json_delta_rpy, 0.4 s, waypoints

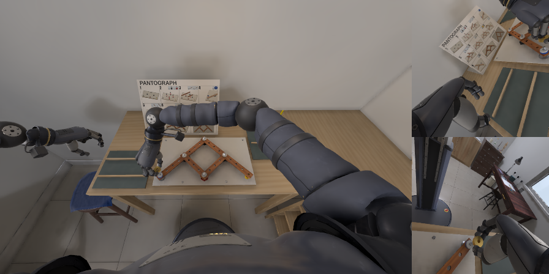R 390 154 110, 0 0 -100, -82 57 0, 17, tips 15 31 124, 24 63 125, 6 63 125, -10 42 56, -22 42 51. L 502 414 151, 0 -1 -100, -74 68 0, 41, tips 15 -19 124, 24 -75 125, 6 -75 125, -10 -40 65, -21 -39 59. Base. Head -9 53. Camera 124 -9 641, 60 -9 -80, -15 -99 0

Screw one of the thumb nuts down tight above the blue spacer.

{"right": {"position": {"x": -0.9, "y": 3.1, "z": -4.7}, "rotation": {"roll": -0.1, "pitch": 0.1, "yaw": 0.5}, "grip": 0.02, "thumb": {"thumb_x": 2.5, "thumb_y": 23.6, "thumb_z": -9.4}, "index": {"index_x": -2.8, "index_y": -12.6, "index_z": -3.9}, "middle": {"middle_x": -1.0, "middle_y": -13.1, "middle_z": -6.0}, "ring": {"ring_x": -0.2, "ring_y": 0.2, "ring_z": -0.2}, "little": {"little_x": 0.4, "little_y": 0.0, "little_z": -0.1}}, "left": {"position": {"x": 0.0, "y": -1.3, "z": 0.3}, "rotation": {"roll": 0.1, "pitch": 0.0, "yaw": 0.0}, "thumb": {"thumb_x": 0.1, "thumb_y": 0.2, "thumb_z": 0.0}, "index": {"index_x": 0.0, "index_y": -0.3, "index_z": 0.0}, "middle": {"middle_x": 0.0, "middle_y": -0.1, "middle_z": 0.0}, "ring": {"ring_x": 0.0, "ring_y": 0.0, "ring_z": -0.3}, "little": {"little_x": -0.4, "little_y": -0.7, "little_z": -0.7}}}
